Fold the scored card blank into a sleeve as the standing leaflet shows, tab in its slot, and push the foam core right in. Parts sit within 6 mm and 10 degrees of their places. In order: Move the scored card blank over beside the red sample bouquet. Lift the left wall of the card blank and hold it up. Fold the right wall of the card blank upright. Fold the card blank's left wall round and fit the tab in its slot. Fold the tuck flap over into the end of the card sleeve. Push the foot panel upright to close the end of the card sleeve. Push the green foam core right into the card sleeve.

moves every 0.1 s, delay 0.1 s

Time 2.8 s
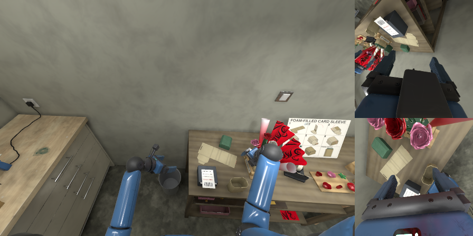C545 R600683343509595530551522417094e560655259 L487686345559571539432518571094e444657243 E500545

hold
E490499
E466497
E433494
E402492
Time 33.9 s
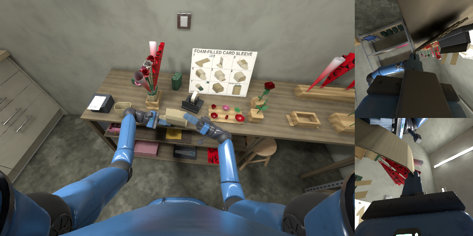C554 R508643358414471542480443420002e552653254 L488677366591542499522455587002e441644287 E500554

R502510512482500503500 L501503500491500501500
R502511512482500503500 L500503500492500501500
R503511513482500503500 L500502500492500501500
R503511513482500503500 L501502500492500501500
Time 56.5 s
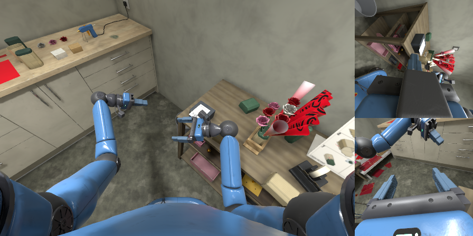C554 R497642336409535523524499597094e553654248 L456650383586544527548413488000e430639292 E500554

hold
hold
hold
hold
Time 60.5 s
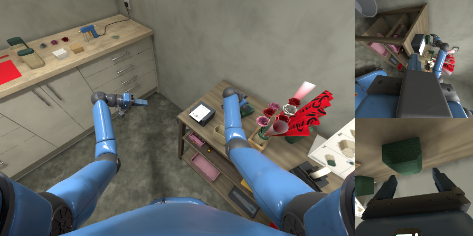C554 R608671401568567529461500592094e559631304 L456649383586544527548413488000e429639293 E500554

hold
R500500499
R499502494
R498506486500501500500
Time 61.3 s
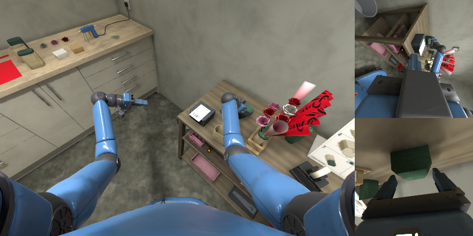C554 R607676395569567528462500592094e558635299 L456649384586544527548413488000e429639293 E500554

R497517498
R498512499
R499507500
R500502500
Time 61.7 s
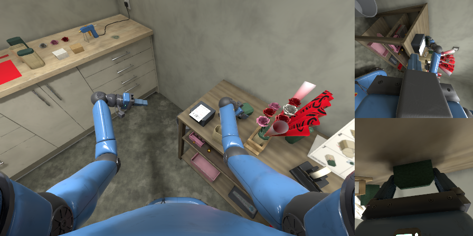C554 R605683394569566529462500592094e557636298 L456649383586544527548413488000e429639293 E500554

hold
R500500499500500501469
hold
hold
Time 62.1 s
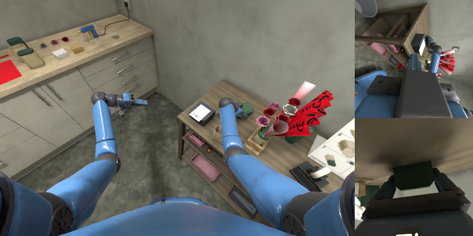C554 R605683394569567529462499592094e557636298 L456649383586544527548413488000e429639293 E500554

hold
hold
hold
hold
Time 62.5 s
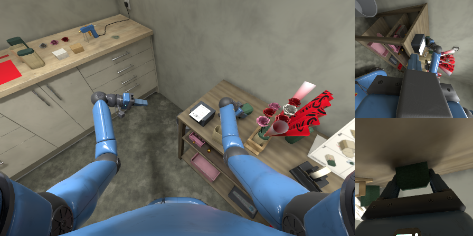C554 R605683394569567529462499592070e557636298 L456649383586544527548413488000e429639293 E500554

hold
hold
hold
R498484501499497500497
R494470503499493500500
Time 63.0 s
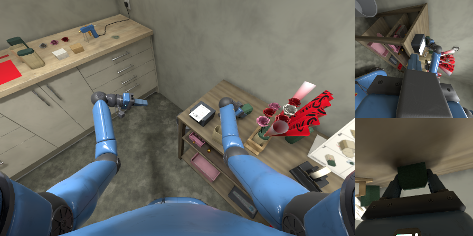C554 R605683394569567529462499592065e557636298 L456649383586544527548413488000e429639293 E500554

R489473504499488500500
R485482505499484499500
R482486505500482499500
R480485504500481499500
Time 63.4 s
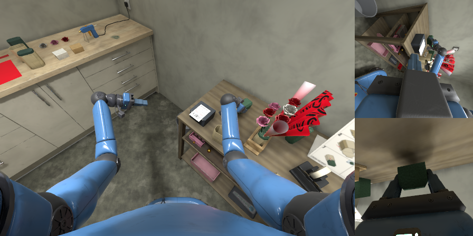C554 R601673396563567539446501584064e556639293 L456649383586544527548413488000e429639293 E500554

R478484502500481499500
R477483501500482500500
R475483499500482500500
R472482498500481500500
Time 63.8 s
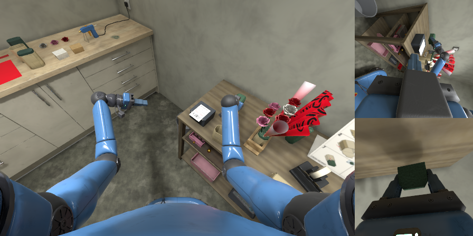C554 R591666397550567555425502566064e555643286 L456649383586544527548413488000e429639293 E500554

R470483496500481500500
R469484495501482500500
R467486494501482500500
R466487492500481500500
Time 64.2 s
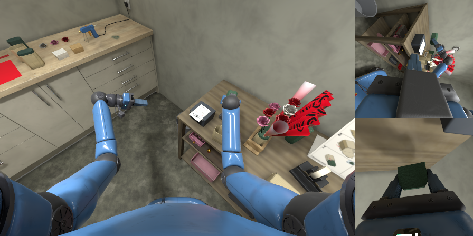C554 R576657395530566569408502538064e554647279 L456649383586544527548413488000e429639293 E500554

R466488490500481501500
R465489489500482501500
R465490488500482500500
R465492486499481500500
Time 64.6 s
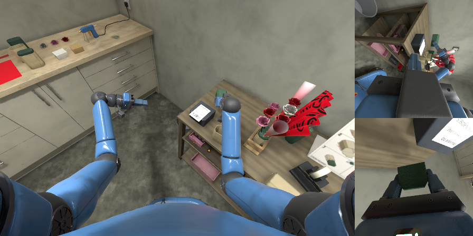C554 R560652391509566574401501510064e552649275 L456649383586544527548413488000e429639293 E500554

R465494484499481500500
R466495483500481500500
R467497481500481500500
R467497480500481500500
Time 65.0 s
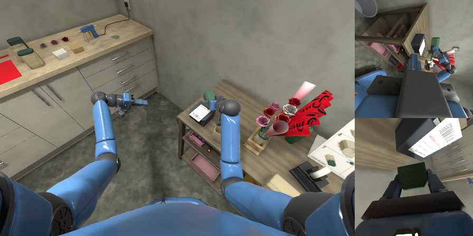C554 R545650383487567573402502481064e552650270 L456649383586544527548413488000e429639293 E500554

R468498478499482500500
R470500477499482499500
R472502476500481499500
R473503475500481499500
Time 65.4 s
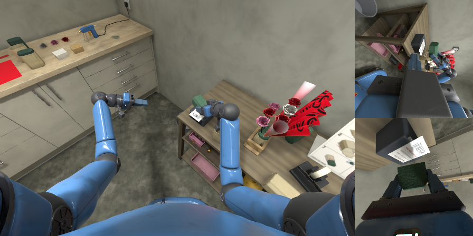C554 R532649375470567568410503457064e551651267 L456649383586544527548413488000e429639293 E500554

R474504474499481499500
R476505472499481499500
R478507471499482498500
R480509470498482498500
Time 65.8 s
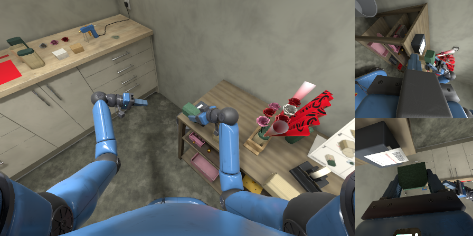C554 R521651363453569556426504433064e551652262 L456649383586544527548413488000e429639293 E500554

R481511469498481498500
R484513469498481498500
R487515468497482498500
R489516467497482498500
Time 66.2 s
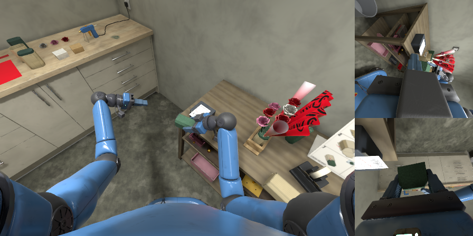C554 R511657348441572537451504413064e551653256 L456649383586544527548413488000e429639293 E500554

R491519466496482498500
R493518468496483499500
R496511480497489499500
hold
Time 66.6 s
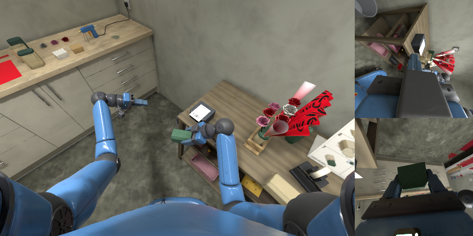C554 R508665334436575517475500403064e551654252 L456649383586544527548413488000e429639293 E500554

R500500500
hold
hold
B497497494
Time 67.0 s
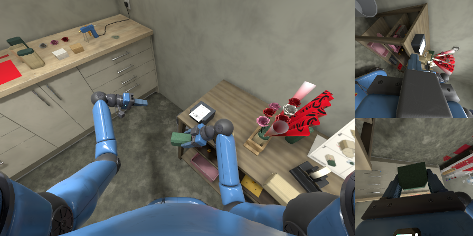C554 R508665333436575515476500403064e551654252 L456649383586544527548413488000e429639293 E500554

B491492482
B483487470
B477482459
B471477449
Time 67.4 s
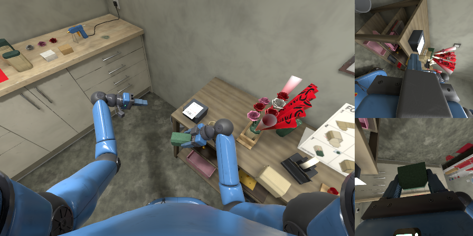C554 R508665333436576515476499403064e551653253 L456650383586544527548413488000e428639292 E500554

B467474440
B463472433
B461470429
B459469427
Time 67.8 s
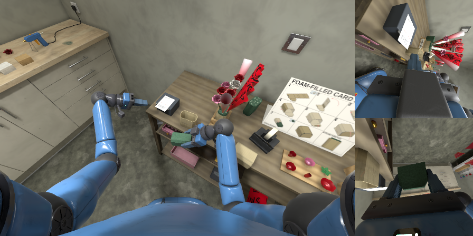C554 R508665333436575515476499403064e548653255 L456649383586544527548413488000e425639292 E500554

B459469426
B459470427
B461472430
B465474436
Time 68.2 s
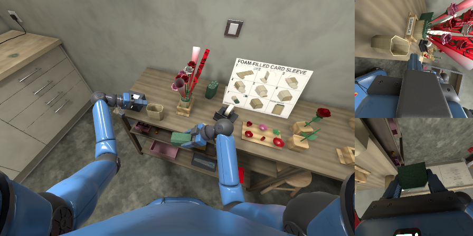C554 R507665333436575516476500403064e548653255 L456649383586544527548413488000e425639293 E500554

B470476443
B475479453
B480484463
B486489474
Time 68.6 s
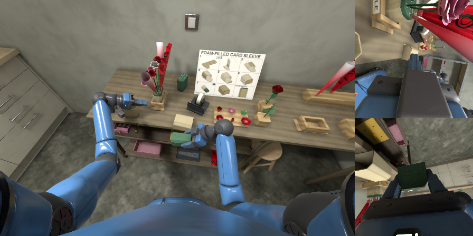C554 R507665334436575516476500403064e549654254 L456649384586544527549413488000e426639293 E500554

B493494486
hold
hold
hold
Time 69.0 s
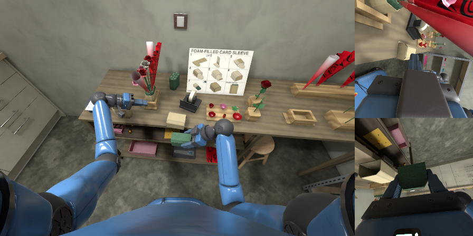C554 R507665334436575516476500403064e551654252 L456649384586544527548413488000e429639293 E500554

hold
hold
hold
hold
